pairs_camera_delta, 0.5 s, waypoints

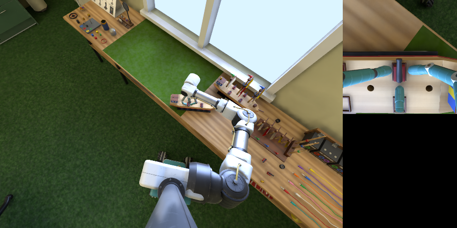R 135 -89 1210, 3 38 92, -80 -54 25, 31, tips 0 -22 199, 19 11 199, -19 11 199. Base. Camera 1194, 0 -36 -93

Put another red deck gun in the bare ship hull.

position x=+34 y=+9 z=-47 thumb thumb_x=+0 thumb_y=-1 thumb_z=+0 index index_x=-1 index_y=+0 index_z=+0 middle middle_x=+0 middle_y=+0 middle_z=+0 | base forward=+0 left=+0 turn_left=+0.0
